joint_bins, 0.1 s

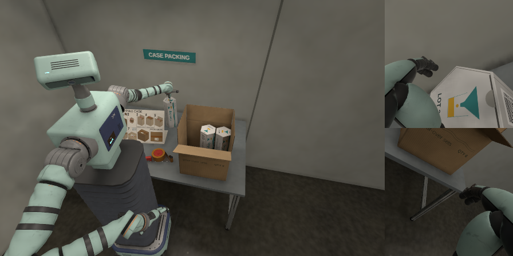R joints -5 76 -26 128 78 -46 1, 288 -278 305, 0 0 -100, 64 77 0, 81, tips 13 -31 89, 18 110 90, 4 111 91. L joints -11 58 28 62 46 -89 100, 168 805 295, 0 0 -100, 33 -94 0, 81, tips 13 31 89, 18 -110 90, 3 -111 90. Torso joints 450. Base. Camera 485 -616 1157, -6 77 -64, 100 7 0

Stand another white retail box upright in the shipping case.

128 128 128 128 128 128 128 255 128 128 128 128 128 128 128 128 128 129 128 127 127 127 129 128 255 128 128 128 128 128 128 128 128 128 128 128 128 128
